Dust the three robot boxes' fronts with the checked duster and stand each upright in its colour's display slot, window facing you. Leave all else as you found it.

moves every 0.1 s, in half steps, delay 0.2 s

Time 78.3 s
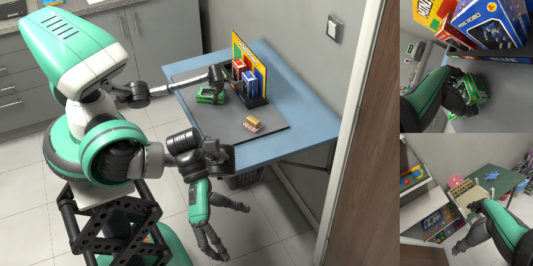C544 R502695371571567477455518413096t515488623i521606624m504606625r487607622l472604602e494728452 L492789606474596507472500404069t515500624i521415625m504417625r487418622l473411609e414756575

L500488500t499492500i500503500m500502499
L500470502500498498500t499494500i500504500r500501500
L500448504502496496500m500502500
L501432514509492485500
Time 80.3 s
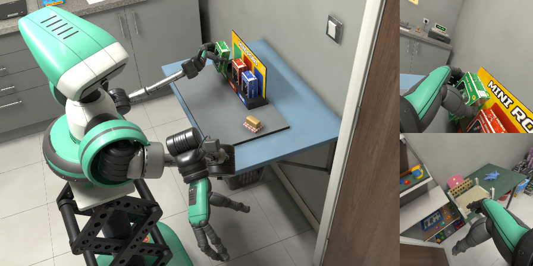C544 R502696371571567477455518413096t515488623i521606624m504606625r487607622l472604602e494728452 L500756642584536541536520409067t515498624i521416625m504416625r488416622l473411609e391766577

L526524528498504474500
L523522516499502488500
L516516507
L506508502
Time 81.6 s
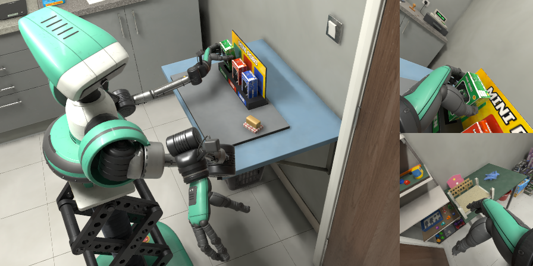C544 R502695371571567477455518413096t515488623i521606624m504606625r487607622l472604602e494728452 L506761650592512537536511407066t515497624i521416625m504416625r487416622l473411609e396766575

L500512498
L498510498
L496506496
L496504494
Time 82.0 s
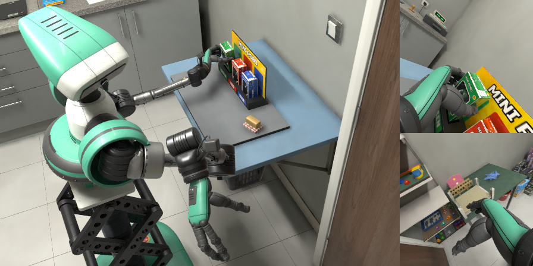C544 R502695371571567477455518413096t515488623i521606624m504606625r487607622l472604602e494728452 L506764650592513537536513408066t515497624i521416625m504416625r487416622l473411609e396766575

L496502494
L496502494
L498502496
L500506500498500502500t499493500i499503500r501501500
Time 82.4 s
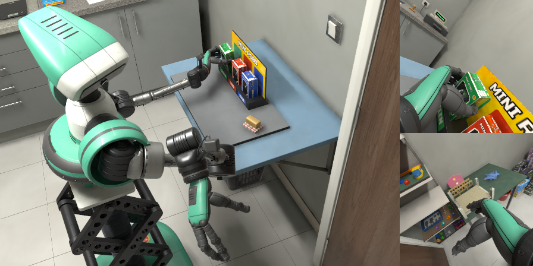C544 R502695371571567477455518413096t515488623i521606624m504606625r487607622l472604602e494728452 L506765649592513538536513408066t515497624i521416625m504416625r487416622l473411609e395767574

L504506504494500506500
L506506506492500505500
L506504506492500505500
L504506506493500508500
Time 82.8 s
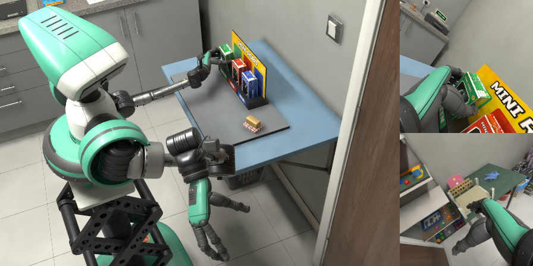C544 R502695371571567477455518413096t515488623i521606624m504606625r487607622l472604602e494728452 L506766650591516537536511407066t515497624i520416625m504416625r488416622l473411609e395767574

L504506506493500508500
L506506506494500506500
L505506508494500506500
L506506506494500506500
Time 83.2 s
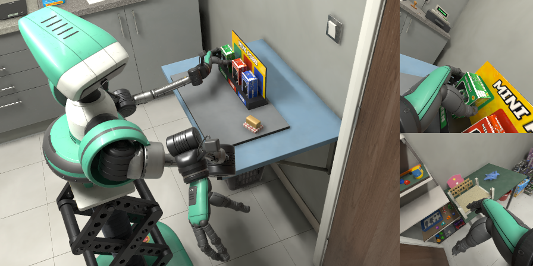C544 R502695371571567477455518413096t515488623i521606624m504606625r487607622l472604602e494728452 L507768651591522536535508407066t514497624i520416625m504416625r488416622l473411609e397766575

L504506506494500506500
L504508504494500506500
L502508504496500504500t501494501r499501500
L502510502496500502500
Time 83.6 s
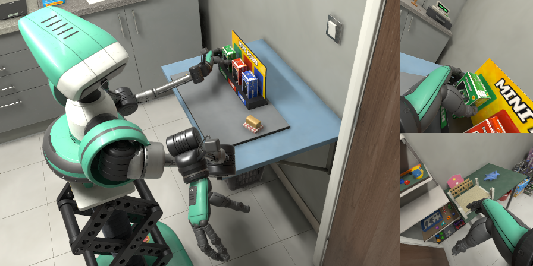C544 R502695371571567477455518413096t515488623i521606624m504606625r487607622l472604602e494728452 L508770652590527535535505407066t514497624i520416625m504416625r488416622l473411609e398765576

L500510502
L500510502
L500508500
hold
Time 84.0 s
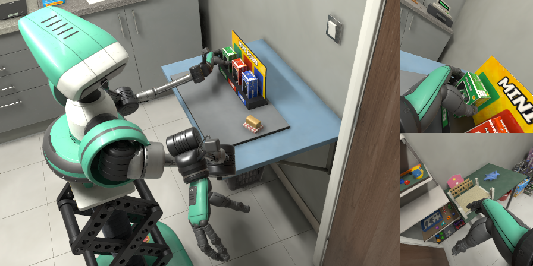C544 R502695371571567477455518413096t515488623i521606624m504606625r487607622l472604602e494728452 L508772653589529535535503406067t515497625i520416625m504416625r487416622l473411609e399764576

hold
Li500503500
L500504500t500497500i500502500m500501500l500499500
Lt500501500i500499500m500499500r500499500
L498502500
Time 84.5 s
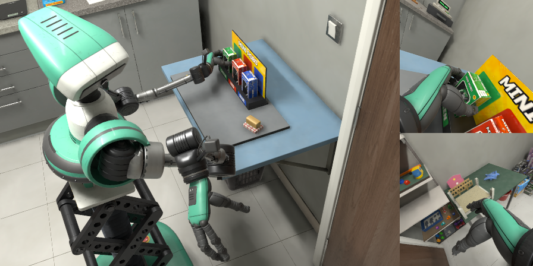C544 R502695371571567477455518413096t515488623i521606624m504606625r487607622l472604602e494728452 L509773653589529535535503406067t516497625i521416625m504416625r487416622l473411609e399764576

L492496497t499502500i500498500m500498500r500498500l500498499
L486488495t499502500i500498500m500497500r500497500l500498499
L471476490t500504500i500496500m500496500r500495500l500496499e465508508
L457468485t500508500i500488500m500488500r500487500l500493497e449510509
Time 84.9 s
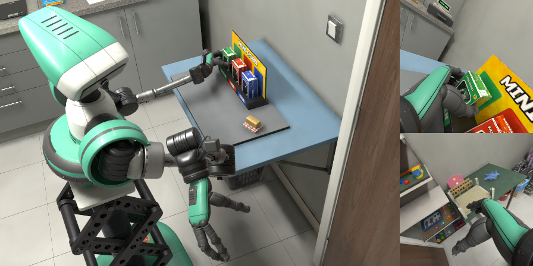C544 R502696371571567477455518413096t515488623i521606624m504606625r487607622l472604602e494728452 L508773652589529535535503406070t516499625i521414625m504414625r487415622l473409609e399765576

L443460480t500506500e439512508
L435454478t500502500r501492500l500496498e433512505
L434450475t500498500e433508507
L439450478
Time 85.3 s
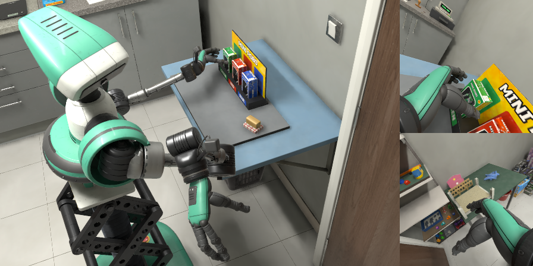C544 R502695371571567477455518413096t515488623i521606624m504606625r487607622l472604602e494728452 L498766649589529535535503407090t515507625i521403625m504403626r487402622l473403606e389767577

L453460483l500501501
L469474490
L486486495l500499500
L496494500
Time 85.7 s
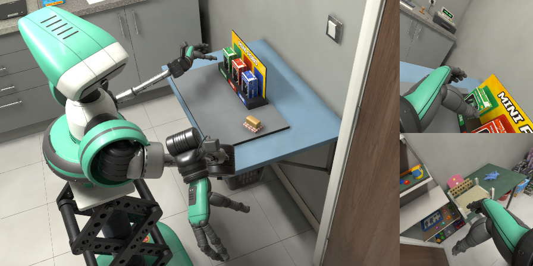C544 R501695371571567477455518413096t515488623i521606624m504606625r487607622l472604602e494728452 L487757644589529535535503406088t515505625i521402625m504402626r488401622l472402606e377768578

hold
hold
hold
hold
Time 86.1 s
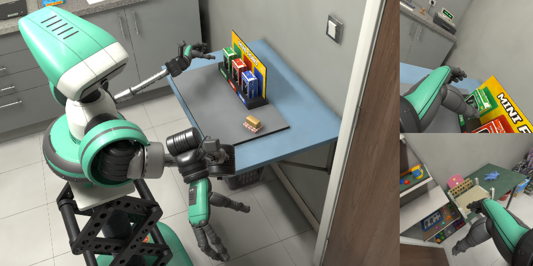C544 R502695371571567477455518413096t515488623i521606624m504606625r487607622l472604602e494728452 L486756644589529535535503406088t515505625i521402625m504402626r488401622l472402606e375768578

hold
hold
hold
hold
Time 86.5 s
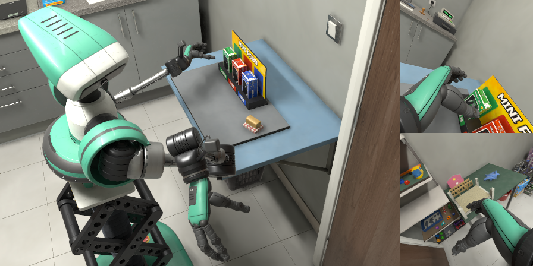C544 R502695371571567477455518413096t515488623i521606624m504606625r487607622l472604602e494728452 L486756644589529535535503406088t515505625i521402625m504402626r488401622l472402606e375768578

hold
hold
hold
hold
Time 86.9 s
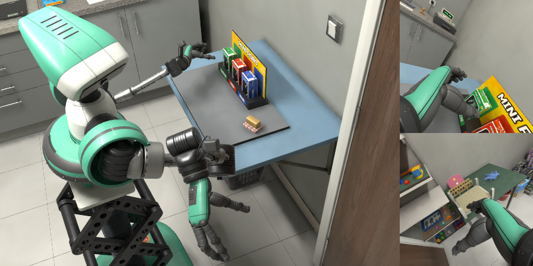C544 R502695371571567477455518413096t515488623i521606624m504606625r487607622l472604602e494728452 L486756644589529535535503406088t515505625i521402625m504402626r488401622l472402606e375768578

done
